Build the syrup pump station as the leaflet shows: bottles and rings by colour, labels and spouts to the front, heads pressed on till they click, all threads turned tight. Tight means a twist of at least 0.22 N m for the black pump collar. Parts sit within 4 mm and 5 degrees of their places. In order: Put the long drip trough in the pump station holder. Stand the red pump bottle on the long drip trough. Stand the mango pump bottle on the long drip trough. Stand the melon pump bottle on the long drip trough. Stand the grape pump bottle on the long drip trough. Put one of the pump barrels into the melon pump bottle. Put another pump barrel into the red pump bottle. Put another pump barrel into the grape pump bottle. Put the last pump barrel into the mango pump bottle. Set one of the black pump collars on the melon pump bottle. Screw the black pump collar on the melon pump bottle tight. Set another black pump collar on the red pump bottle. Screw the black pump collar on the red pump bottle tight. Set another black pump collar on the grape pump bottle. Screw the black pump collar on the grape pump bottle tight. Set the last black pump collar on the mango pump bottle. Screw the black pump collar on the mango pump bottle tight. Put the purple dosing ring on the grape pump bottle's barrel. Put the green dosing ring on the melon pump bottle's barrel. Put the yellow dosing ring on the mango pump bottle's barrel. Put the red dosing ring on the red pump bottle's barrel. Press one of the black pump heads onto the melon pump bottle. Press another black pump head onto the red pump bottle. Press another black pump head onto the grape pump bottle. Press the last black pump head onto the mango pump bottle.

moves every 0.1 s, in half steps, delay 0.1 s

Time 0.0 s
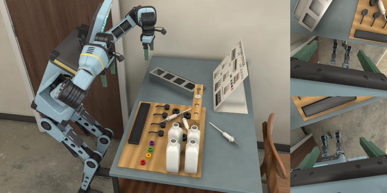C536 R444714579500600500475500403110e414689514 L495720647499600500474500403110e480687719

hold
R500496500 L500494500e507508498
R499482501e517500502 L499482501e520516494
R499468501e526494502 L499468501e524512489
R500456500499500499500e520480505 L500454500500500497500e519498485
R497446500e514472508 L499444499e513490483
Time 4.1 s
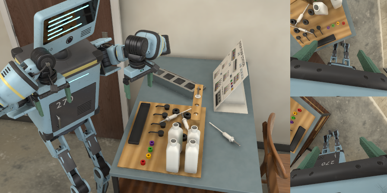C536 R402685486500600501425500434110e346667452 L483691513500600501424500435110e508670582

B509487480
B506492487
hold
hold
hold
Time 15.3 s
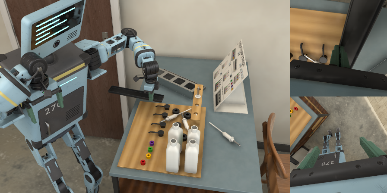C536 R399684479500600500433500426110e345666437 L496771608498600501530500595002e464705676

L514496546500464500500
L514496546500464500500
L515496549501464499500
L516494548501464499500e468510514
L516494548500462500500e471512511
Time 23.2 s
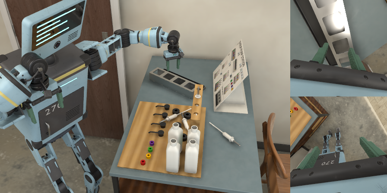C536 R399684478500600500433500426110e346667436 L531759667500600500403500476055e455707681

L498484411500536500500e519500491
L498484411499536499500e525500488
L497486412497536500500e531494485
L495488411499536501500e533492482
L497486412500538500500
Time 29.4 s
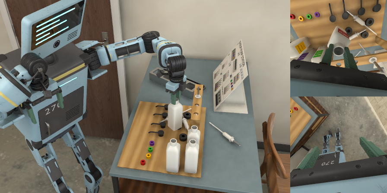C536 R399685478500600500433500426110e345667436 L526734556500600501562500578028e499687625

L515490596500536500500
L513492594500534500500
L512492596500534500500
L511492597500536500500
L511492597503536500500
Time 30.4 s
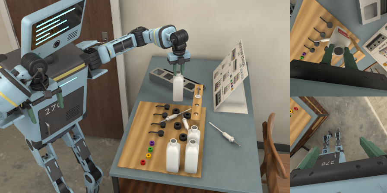C536 R399685478500600500433500426110e345667436 L534728609500600500598500521028e483696660

L512492599500536500500
L512496599501534499500
L511500597501534499500
L512506599500536500500e478516521
L512512599500536500500e479518519
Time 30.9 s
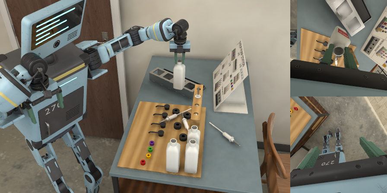C536 R399685478500600500433500426110e345667436 L538727637500600500599500488028e474700669

L511518594500534500500e482514516
L510516589500532500500e485508513
L508516568500526500500
L504512542500516500500
L502506518503508500500
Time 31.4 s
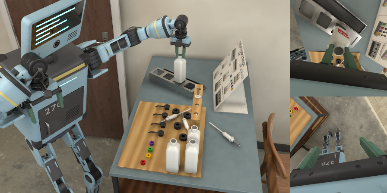C536 R399684479500600500433500426110e345667436 L542732659500600499592500460028e470703672

hold
hold
L500500500
hold
L500508497499498501500
L497514494
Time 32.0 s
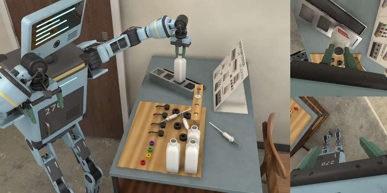C536 R399685478500600500433500426110e345667436 L542732661500600500591500458028e470703672

L498518496
L499516499
L500510500
L500504500
hold
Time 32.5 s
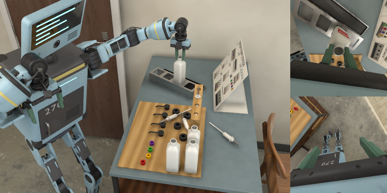C536 R399685478500600500433500426110e345667436 L541736660500600500591500459028e469703673

hold
L500512500
L500526500
L500538500
L500544500
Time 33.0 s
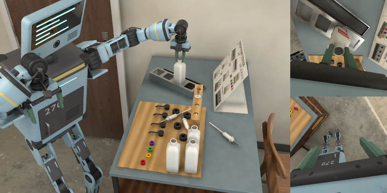C536 R399685478500600500433500426110e345667436 L541740660499600500591500459028e468704673

L500538500
L500524500
L500510500
hold
L500500500
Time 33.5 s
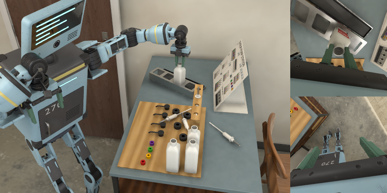C536 R399685478500600500433500426110e345667436 L541747660499600500591500459028e466704674

hold
L500500500500500500517
hold
L500500500
hold
L500498500
L500486500
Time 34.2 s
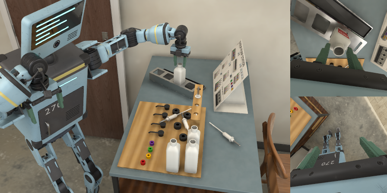C536 R399685478500600500433500426110e345667436 L541747660499600500591500459045e466704674

L500470500
L498458496e508502497
L497458486
L494476465
L492500444
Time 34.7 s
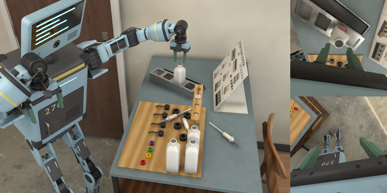C536 R399684478500600500433500426110e345667436 L541739658500600499591500459045e468704674

L487512425
L486516418
L489512435
L493508458
L498504479
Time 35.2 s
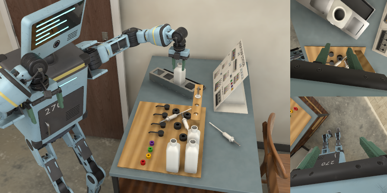C536 R399685478500600500433500426110e345667436 L537742639499600500591501459045e469703673

hold
hold
hold
B504502500
B514507502
B523512503
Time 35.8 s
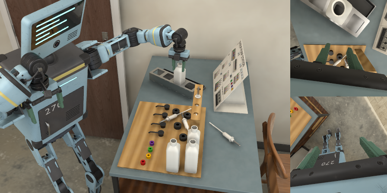C536 R400684478500600500433500426110e346667436 L538741638500600499591500459045e470703672

B524513503
B515508502
hold
hold
hold
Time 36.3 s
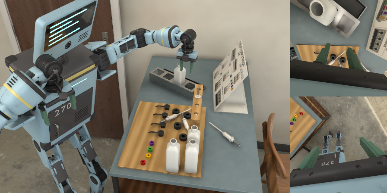C536 R411685476499600500434500425110e357667433 L547742636499600500592501460045e479703670

L501502499
hold
hold
hold
hold
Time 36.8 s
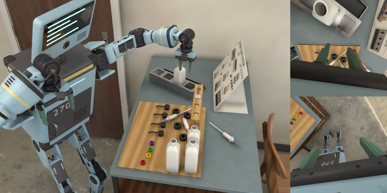C536 R410685476500600500434500425110e356667434 L546742637499600499592501460045e479703670

hold
L499500483500500500510
L494498465
L489496438
L486496416
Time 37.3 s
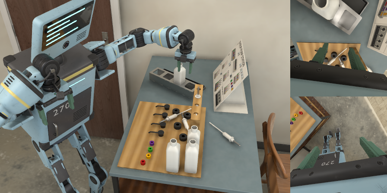C536 R410685476500600500434500425110e356667434 L545742631499600499592500460055e479702670

L485496404
L486496400
L485494399
L482494399500502500500
L482494399
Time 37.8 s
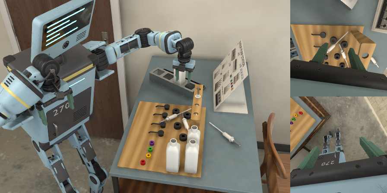C536 R410685476500600500434500425110e356667434 L540740604499600500592500460055e488699662

L484496400
L485494399e542478446
L484494400e540476442
L485494399e540476433
L484496400
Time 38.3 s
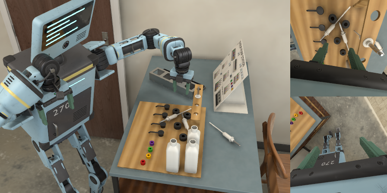C536 R410685476500600500434500425110e356667434 L535739577499600500591501459055e500693647

L482494399
L484498400
L484494400499502499500
L482494399
L484494400e518482410
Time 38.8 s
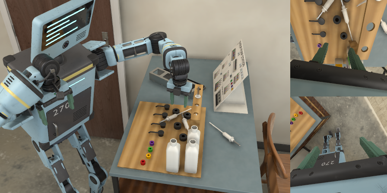C536 R410685476500600500434500425110e356667434 L529738549500600500591500459055e508689626

L484496400e512482410
L484496400e506486408
L482494399
L482494399
L484498400
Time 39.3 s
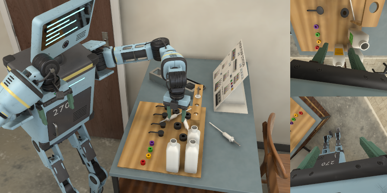C536 R410684476500600500434500425110e356666434 L524736521500600500591500459055e511685600

L484496403
L485494410
L488496431500502500500
L491498456
L498500479
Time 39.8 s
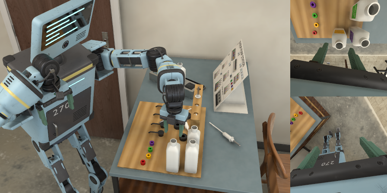C536 R410685476500600500434500425110e356666434 L519735498499600501591501458055e506684575

L501500496
hold
hold
L500512500499500499500
L503526500
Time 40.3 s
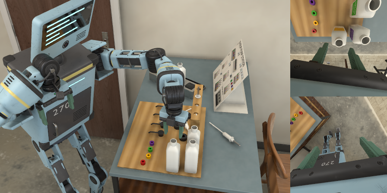C536 R410685476500600500434500425110e356667434 L519735496500600500591500458055e505685572

L503544500
L501552501
L500544500
L500526500
L500514500
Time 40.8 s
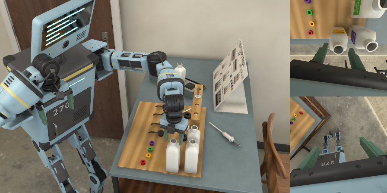C536 R410685476500600500434500425110e356667434 L520747497500600500591500458055e506690573

hold
L500500500
L500500500500500500460
L500500500500500500460
L500500500500500500460
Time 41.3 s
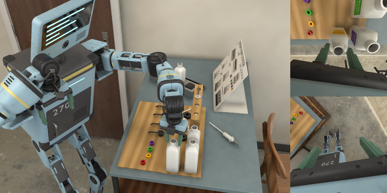C536 R410685476500600500434500425110e356667434 L520748497500600500591500458040e506691573

L500500500500500500467
hold
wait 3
L500484500
L499468504
L496460519
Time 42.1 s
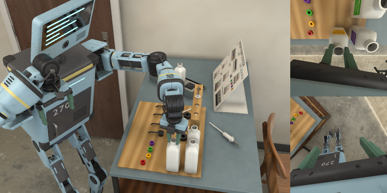C536 R410685476500600500434500425110e356667434 L520746497500600500591500458028e506690573

L496462540500502500500e510472545
L497470571500506500500
L494480595500508500500
L494488604500508500500
L493492605501508501500
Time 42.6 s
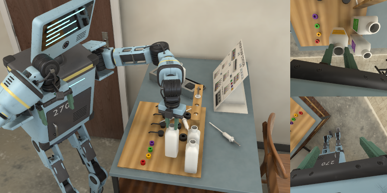C536 R410685476500600500434500425110e356667434 L519738514501600499589499454028e509685589

L491494604501508501500
L491492604501508501500
L493492605501508501500
L494492604500508500500
L493490605500508500500
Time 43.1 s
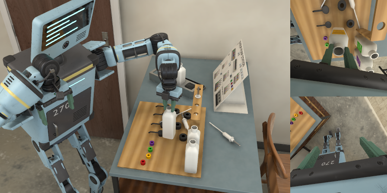C536 R410685476500600500434500425110e356667434 L517736543501600499585499447028e510686617

L493490605501508501500
L493490605501508501500
L494492604503508500500
L493492605503508500500
L493492605500508500500
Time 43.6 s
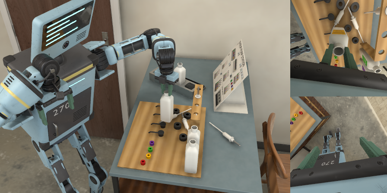C536 R410685476500600500434500425110e356667434 L516733572501600500581499441028e501691644

L491492604500508500500
L491492604501508501500
L492492602501508501500
L492492602501508501500e436534558
L493490605503508500500e435536549
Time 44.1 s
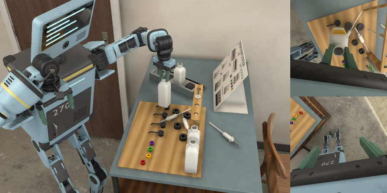C536 R410685476500600500434500425110e356667434 L514731600500600499576499435028e485699666

L493490605501508499500e429526544
L492490602500508500500e428512542
L491492604501508501500e426498538
L494490604501508499500e419478537
L491494604503506500500e419468531
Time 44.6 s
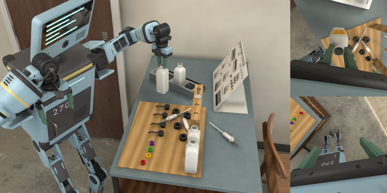C536 R410684476500600500434500425110e356666434 L513728629500600499570499429028e465705679

L492490602500508500500e419458526
L491494604500508500500e423450518
L492500602503508500500e427444511
L494502604501508499500e436444504
L492506602500508500500e452468502
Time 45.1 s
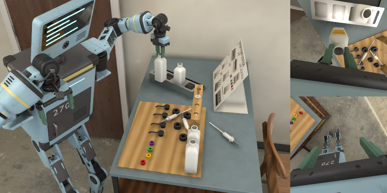C536 R410685476500600500434500425110e356667434 L511727658500600500565499424028e443693686

L492508602500508500500
L494516601500508500500
L494520592501506501500
L496516570501504501500
L497510544500504500500
